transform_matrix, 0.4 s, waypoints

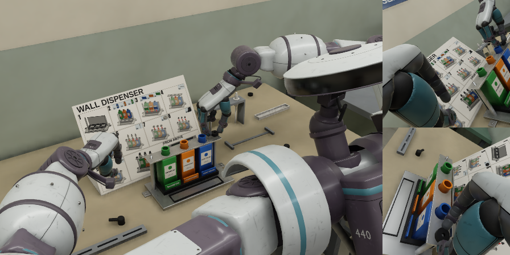R 629 22 959, -1 -2 -100, 17 99 -2, 9, tips 19 36 153, 24 75 154, 9 55 86. L 514 388 1014, 40 -30 -87, -68 54 -50, 4, tips 21 -41 153, 24 -76 155, 8 -54 93. Base. Camera -383 575 1671, 77 -36 -52, -43 -90 -2
right matrix: -0.985 0.170 -0.012 0.629 0.170 0.985 -0.018 0.022 0.008 -0.020 -1.000 0.959; gripper: 0.009; thumb: 0.019 0.036 0.153; index: 0.024 0.075 0.154; middle: 0.009 0.055 0.086
left matrix: -0.615 -0.681 0.398 0.514 -0.789 0.536 -0.301 0.388 -0.009 -0.499 -0.867 1.014; gripper: 0.004; thumb: 0.021 -0.041 0.153; index: 0.024 -0.076 0.155; middle: 0.008 -0.054 0.093
base: 0.000 0.000 0.000

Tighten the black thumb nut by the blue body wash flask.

right matrix: -0.735 0.678 0.000 0.628 0.678 0.735 -0.008 0.022 -0.006 -0.006 -1.000 0.959; gripper: 0.000; thumb: 0.024 0.046 0.151; index: 0.025 0.069 0.152; middle: 0.009 0.055 0.081
left matrix: -0.610 -0.682 0.404 0.514 -0.793 0.530 -0.302 0.389 -0.008 -0.504 -0.863 1.013; gripper: 0.005; index: 0.023 -0.076 0.155
